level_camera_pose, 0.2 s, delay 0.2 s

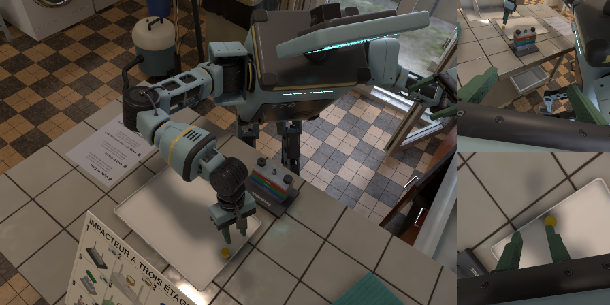R 74 872 411, 14 96 -25, -87 0 -49, 38. L 608 664 744, -87 45 -19, -20 3 98, 110. Base. Camera 950, 5 78 62, 100 -6 0
R518718353514596475413500451038 L652666436413545481480503598110 B500500500

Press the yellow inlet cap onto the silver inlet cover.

R513723347523594475427500432038
